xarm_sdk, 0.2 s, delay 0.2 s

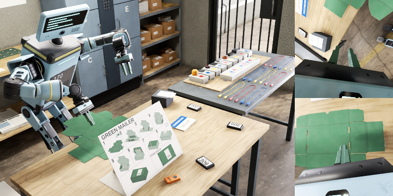R 546 -313 109, 53 -7 -85, -11 -99 1, 0. L 524 163 229, 29 -8 -95, -96 -5 -29, 28. Base. Camera 1557 -1588 1021, -41 80 -44, 90 43 -5
right.set_servo_cartesian([545.7, -313.1, 109.0, 179.7, -32.1, -6.4])
right.set_gripper_position(0)
left.set_servo_cartesian([524.0, 162.9, 228.8, -163.1, -5.2, -88.7])
left.set_gripper_position(217)
base.move(0.0, 0.0, 0.0)

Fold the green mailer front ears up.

right.set_servo_cartesian([545.7, -313.0, 109.2, 179.6, -32.2, -6.5])
left.set_servo_cartesian([559.1, 201.5, 183.0, -163.9, -18.2, -56.4])
left.set_gripper_position(109)
